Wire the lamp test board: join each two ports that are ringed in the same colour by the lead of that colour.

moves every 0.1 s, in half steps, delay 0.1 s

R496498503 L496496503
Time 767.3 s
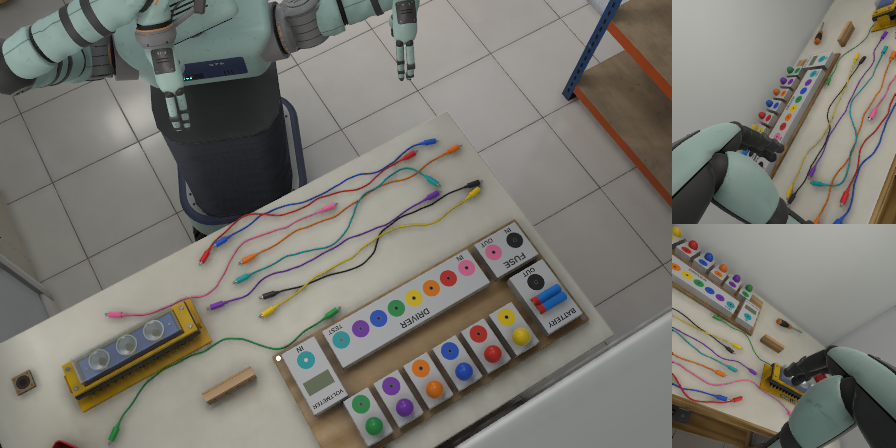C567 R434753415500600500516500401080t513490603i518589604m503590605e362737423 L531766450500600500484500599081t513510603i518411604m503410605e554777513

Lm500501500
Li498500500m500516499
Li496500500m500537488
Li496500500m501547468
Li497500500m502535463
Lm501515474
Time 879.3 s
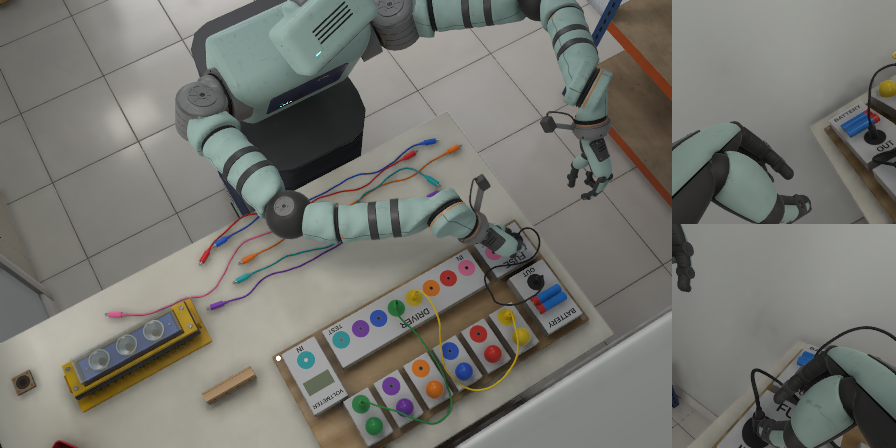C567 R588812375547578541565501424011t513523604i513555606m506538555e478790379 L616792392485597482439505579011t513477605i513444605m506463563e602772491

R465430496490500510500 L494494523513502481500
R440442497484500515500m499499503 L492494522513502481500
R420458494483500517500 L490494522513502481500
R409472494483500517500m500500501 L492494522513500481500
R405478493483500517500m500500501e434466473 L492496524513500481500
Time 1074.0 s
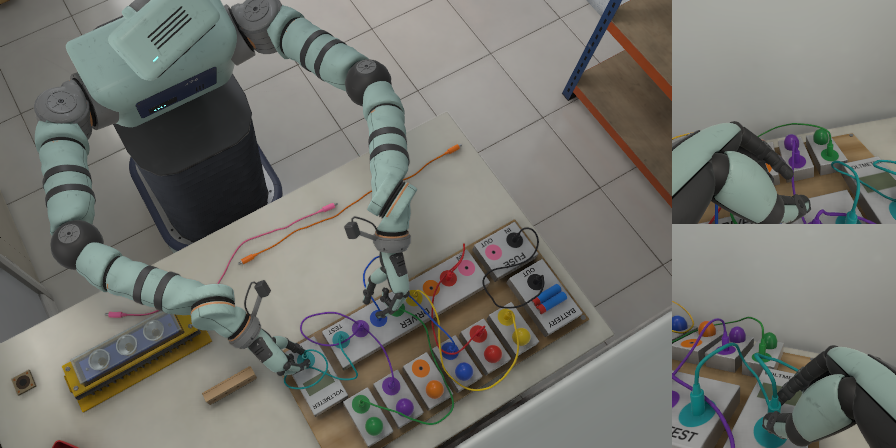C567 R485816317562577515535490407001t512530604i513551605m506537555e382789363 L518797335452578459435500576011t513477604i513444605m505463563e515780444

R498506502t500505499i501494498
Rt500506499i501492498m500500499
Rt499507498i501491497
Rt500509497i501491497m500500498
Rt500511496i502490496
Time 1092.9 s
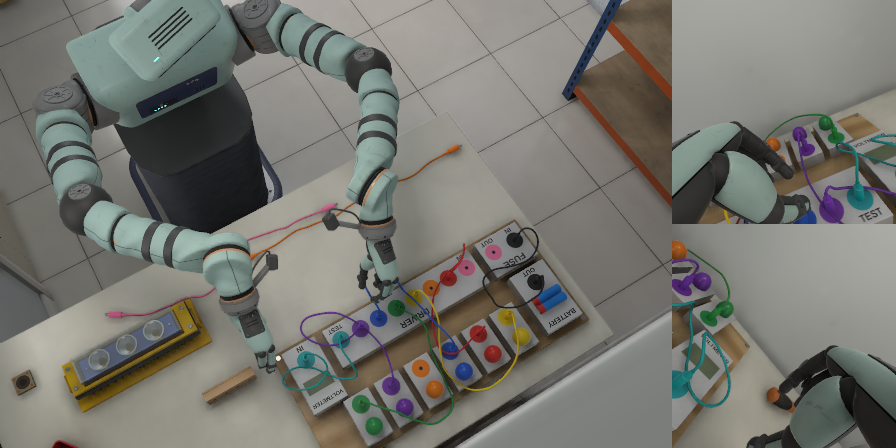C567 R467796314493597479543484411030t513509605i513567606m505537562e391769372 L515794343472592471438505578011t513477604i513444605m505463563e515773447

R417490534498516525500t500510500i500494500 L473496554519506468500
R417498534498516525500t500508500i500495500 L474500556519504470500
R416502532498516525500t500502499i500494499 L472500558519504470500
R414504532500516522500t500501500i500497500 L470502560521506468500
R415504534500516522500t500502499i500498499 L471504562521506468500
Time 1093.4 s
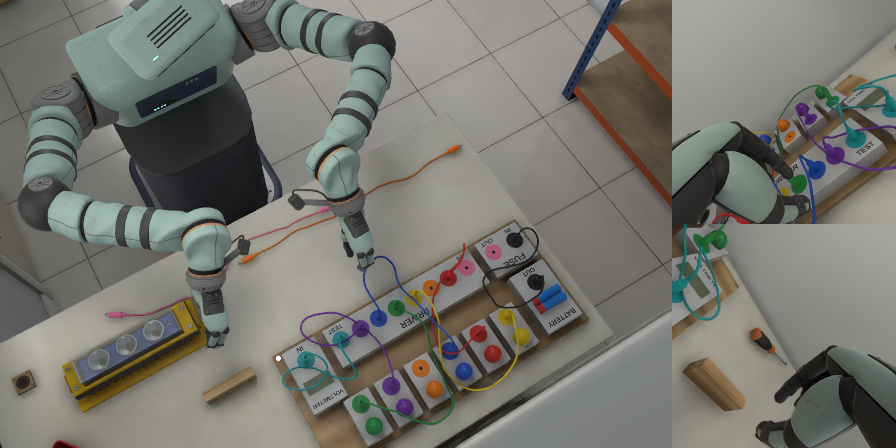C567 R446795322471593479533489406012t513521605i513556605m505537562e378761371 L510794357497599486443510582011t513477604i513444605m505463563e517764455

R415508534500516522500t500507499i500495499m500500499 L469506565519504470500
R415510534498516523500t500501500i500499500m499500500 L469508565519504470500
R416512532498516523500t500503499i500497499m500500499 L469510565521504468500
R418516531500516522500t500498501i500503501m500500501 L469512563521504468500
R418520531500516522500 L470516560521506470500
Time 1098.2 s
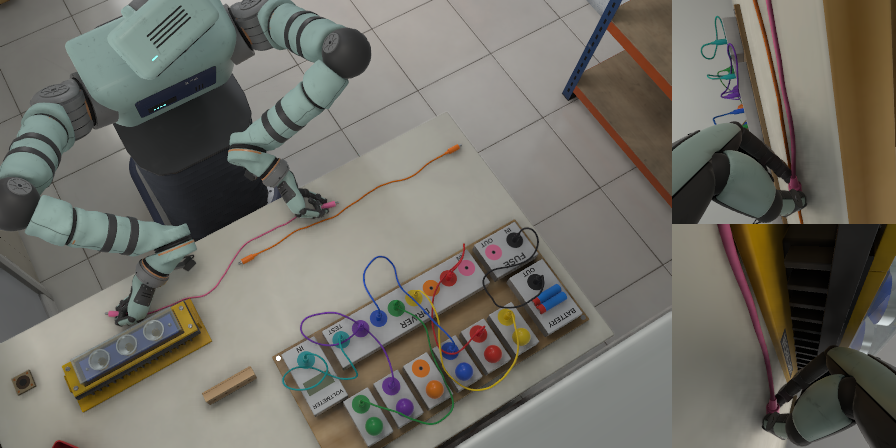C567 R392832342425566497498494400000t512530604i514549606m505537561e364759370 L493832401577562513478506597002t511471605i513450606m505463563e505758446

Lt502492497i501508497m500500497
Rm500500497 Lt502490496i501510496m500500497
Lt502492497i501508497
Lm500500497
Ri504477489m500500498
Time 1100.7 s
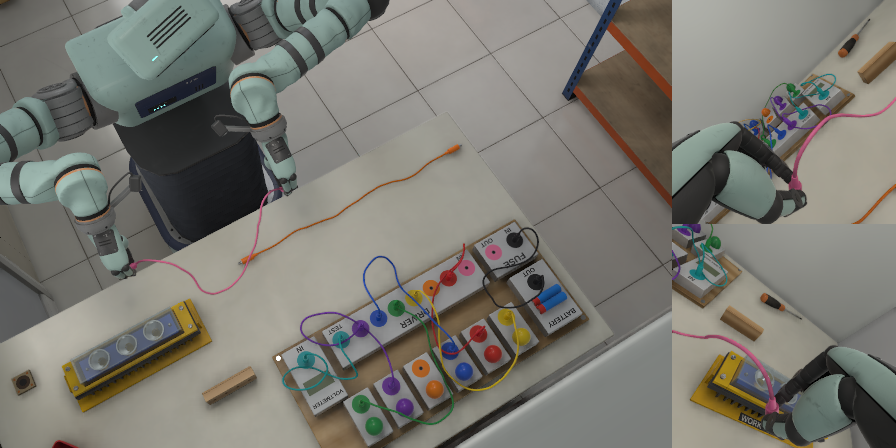C567 R409788352507600505525503403001t512529605i514549606m505537555e327756381 L475788390498599489444508583002t512471604i513450605m505463555e514747471

R519482515508492468500 L480482491485492531500
R519484515506490468500i501493498 L482484491485490531500
R517486513506492468500 L482486493487490529500
R514488510506494475500 L485490495490494522500
R510492508503494483500 L491494498493496516500
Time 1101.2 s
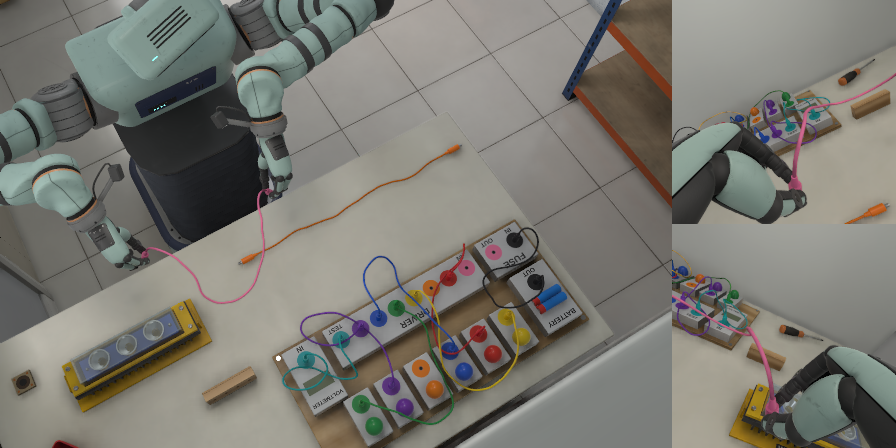C567 R415784355535593513533501406001t512529605i514549606m505537555e320762382 L469784387472593475436501577002t512471604i513450605m505463555e516749472

L496496501
R501496504 L498496502498500502500
hold
hold
hold
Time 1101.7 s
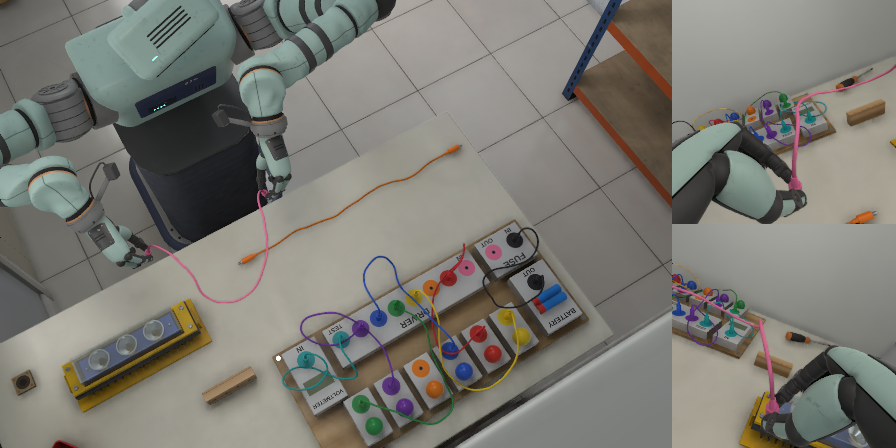C567 R416783356539591515535500406001t512529605i514549606m505537555e319763383 L468783386468591473435500576002t512471604i513450605m505463555e517750473

B501507500
B503518500
B504530499
B506542499
B507551500
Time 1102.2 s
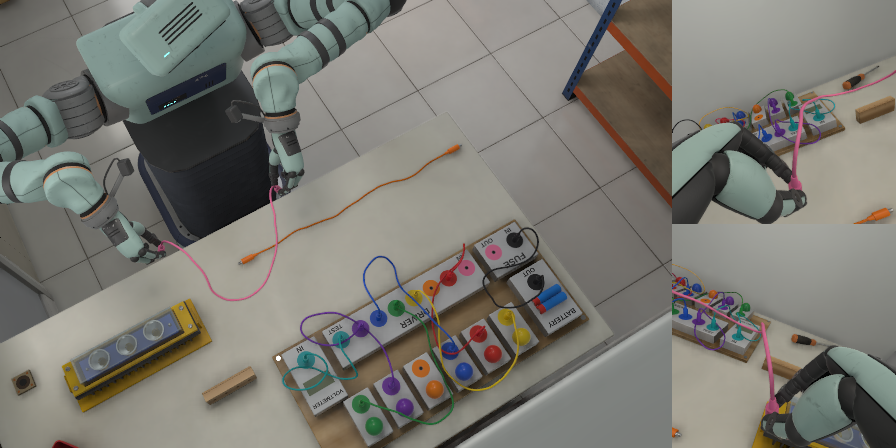C567 R422784358540590515535500406001t512529605i514549606m505537555e326763385 L474783389468591473435500576002t512471604i513450605m505463555e524750476

B508557500
B508560499
B508561499
B508560500
B508555500
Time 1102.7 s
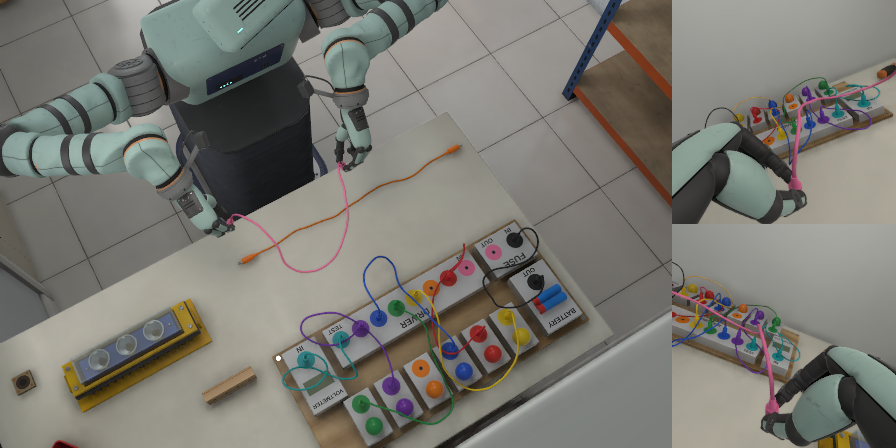C567 R455783372539591515535500406001t512529605i514549606m505537555e354763398 L507783402468591473436500576002t512471604i513450605m505463555e553750487

B507548499
B506538499
B504527500
B502514500
hold
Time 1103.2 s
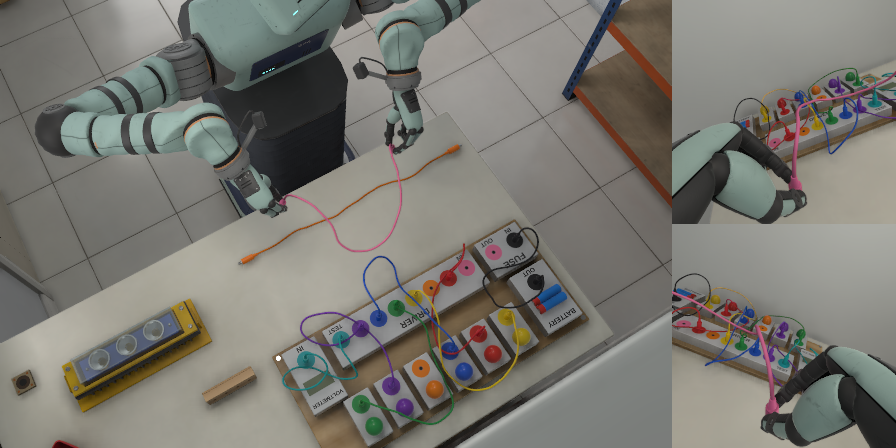C567 R476783380539591515535500406001t512529605i514549606m505537555e377763407 L528784411467590473436500577002t512471604i513450605m505463555e576750496

hold
hold
hold
hold
R503496504
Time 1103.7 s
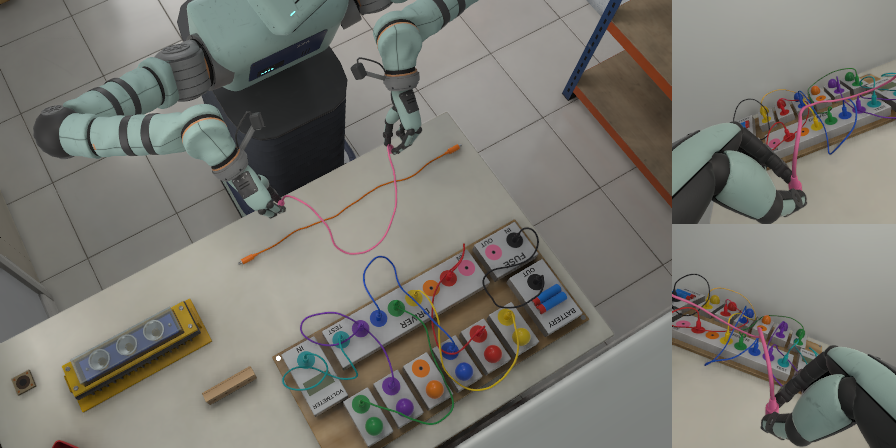C567 R475784380539591515535500406001t512529605i514549606m505537555e378763407 L527783410468591473436500577002t512471604i513450605m505463555e577750496

hold
hold
R512500498 L509498496
R531502494502498498500 L522502488498500502500
R554506486501496496500 L540506476497500505500
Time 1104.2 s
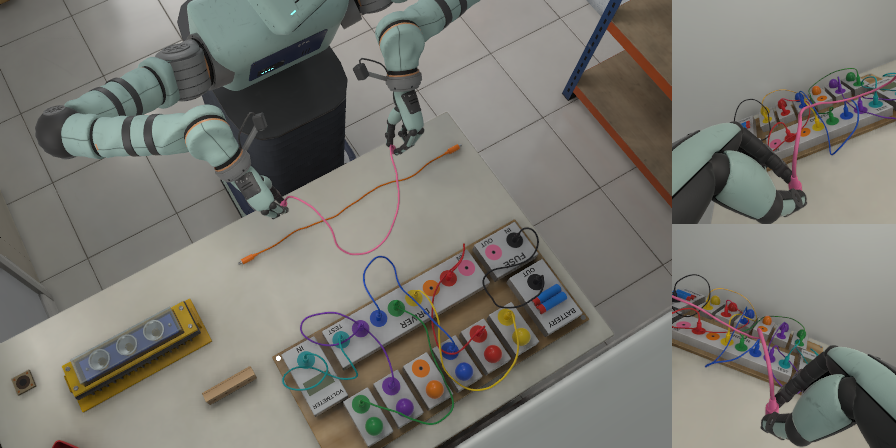C567 R477784379540591515535500406001t512529605i514549606m505537555e379763407 L529783409467591473436500577002t512471604i513450605m505463555e577750496

R572510481503496493500 L553508466495500505500
R580512479503496493500t500507498i501492497 L558510461495500505500
R579510477502494491500t500508498i501490497 L560512461495498505500
R577510478502494491500t500510497i501489496m500500499 L562512460495498505500t499495498i501506498m500500501
R578510480501496492500t501511496i502489496m500501498 L561514458493500505500
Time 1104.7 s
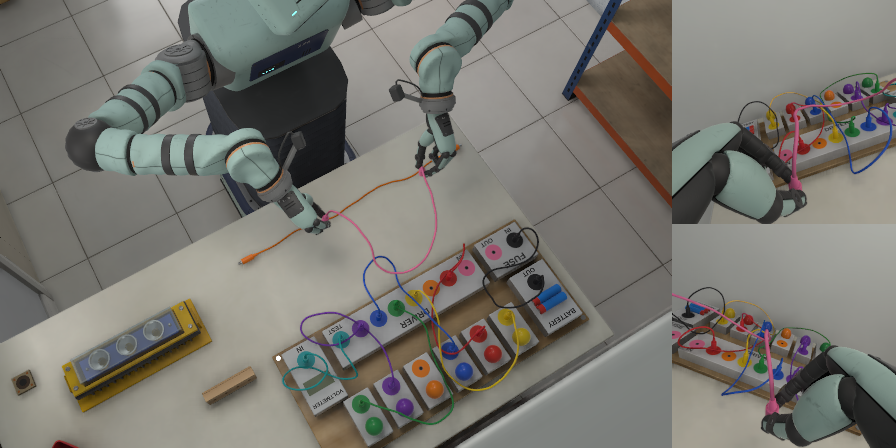C567 R497787373544588520540501408001t511528605i514548606m505537555e393760399 L544787398463588470435499576002t512471604i513450605m505463555e582758495

R580512479501496492500t501513496i502488496 L563516458493500505500t500493498i501507498
R581512477502496491500t502514495i502487495e576506480 L563518458493500505500t501492498i501508498m500500499
R579512477502496491500m500500499 L563520458493500505500t502491498i502509497m500500498
R577510478502494491500t502513496 L563522458493498505500t502490497i502510496
R579510477502494491500 L561526458495498505500t502489497i502511496
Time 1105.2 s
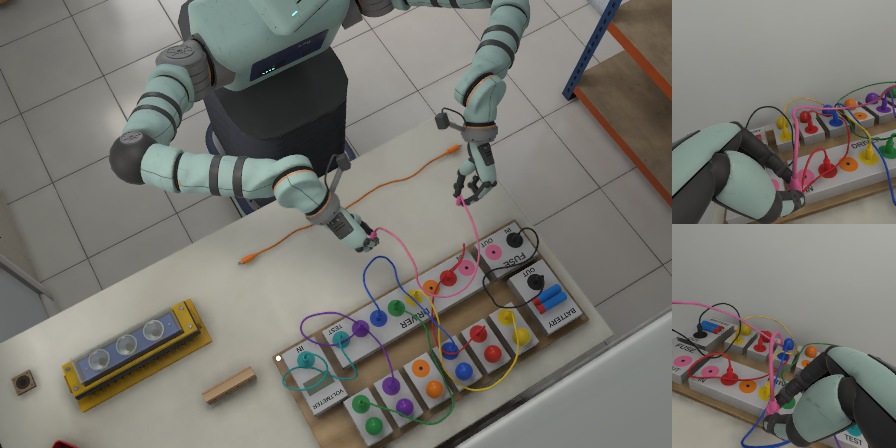C567 R517791367548585524543501410001t511529604i513548606m505538553e413762393 L560792387458584466436500577001t511471604i513451605m505463554e585767492

R579512477502496491500 L560528459495500505500
R579512477501496492500 L556532461493500505500m500499499e499536470
R577512478501496492500 L551538466493498505500t502489496e497532470
R577510478502496491500 L540542472495498505500e497538474
R573508478502496491500 L529544480494498503500
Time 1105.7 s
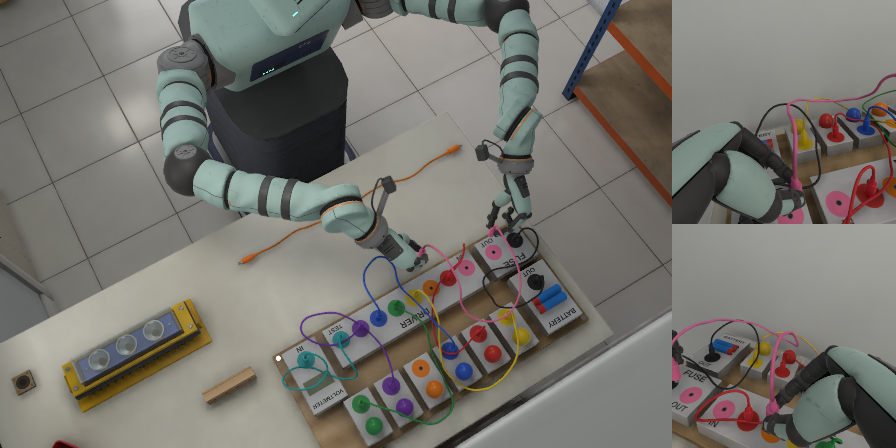C567 R542795360552580530549501413001t511529604i513548606m505538553e435769391 L577803374453579461435499576001t511470604i514451605m505462553e585776485

R556508484501498494500 L514538489t502491497i501509497
R535504492499500494500 L504522497498500500500t502495498i500505498
R514498497499500496500 Lt502496499i500504499m500501501
Rt502510497i501491497 L494498503m500501502
R496496503t502506498i501494498 L496496503
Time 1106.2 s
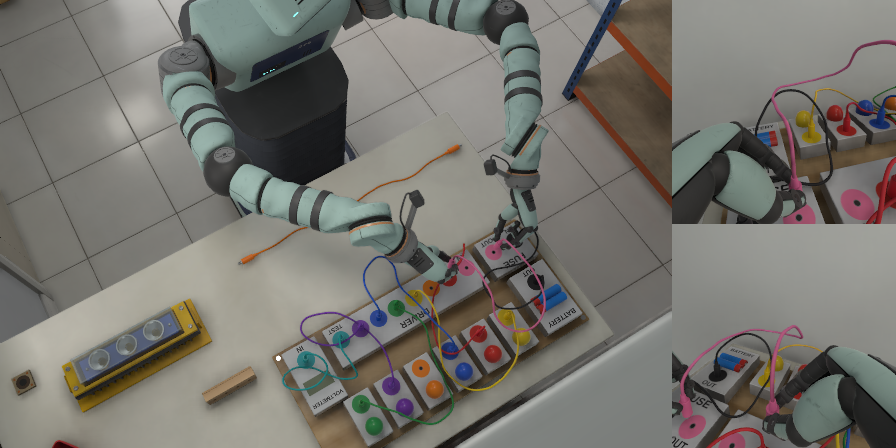C567 R554797356554578532551500414001t511529604i513548606m505538553e451776394 L581810372452578459435500576002t512471604i513451605m505462553e586782483

Rt502507498m500499501
R498498502m500499502
hold
hold
L494494503
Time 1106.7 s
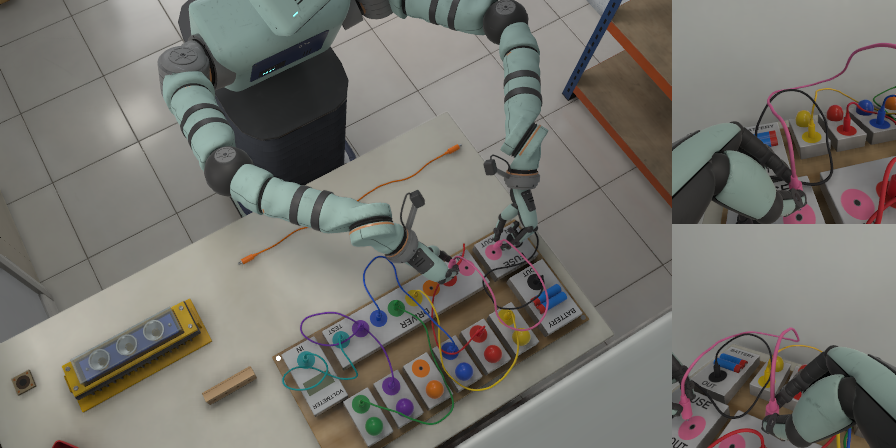C567 R554797356554578532550500414001t511528604i513548606m505537555e451776394 L581810372452578459435500576002t512471604i513451605m505463555e586782483

hold
hold
hold
L496502503494500491500
L494506503487500484500
L494512503490500488500
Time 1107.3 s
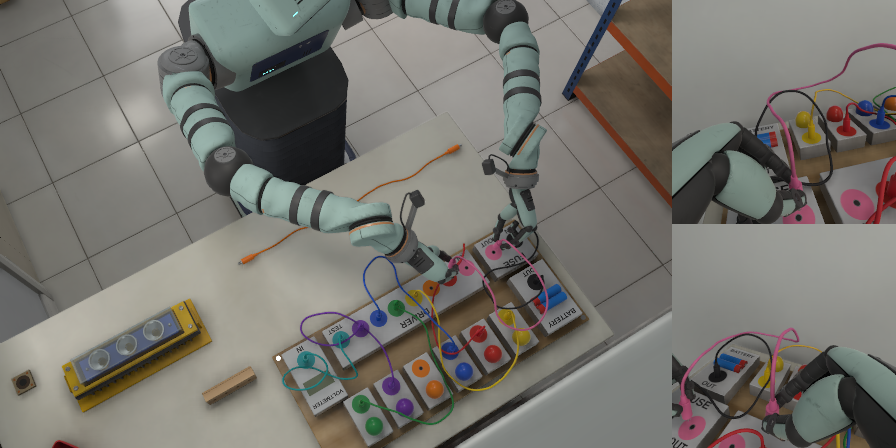C567 R554797356554578532550500414001t511528604i513548606m505537555e451776394 L581811372455579458435503576002t512471604i513451605m505463555e586782484

L494516503495500493500
L496514503
L498510502
L498506502
L496504503
